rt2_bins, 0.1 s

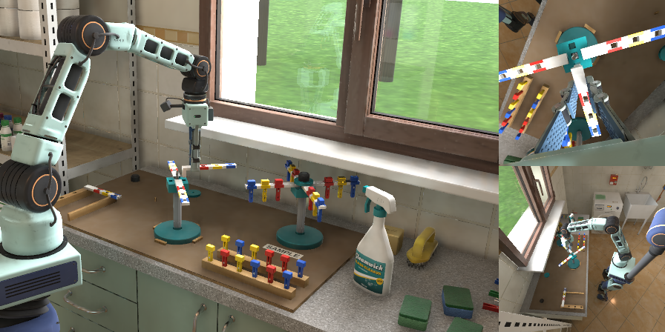R 536 107 1133, 0 0 -100, 41 91 0, 19. Base. Camera -347 -1251 1695, 59 74 -33, 79 -61 4

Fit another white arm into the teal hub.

0 128 128 126 128 128 128 255 128 128 128
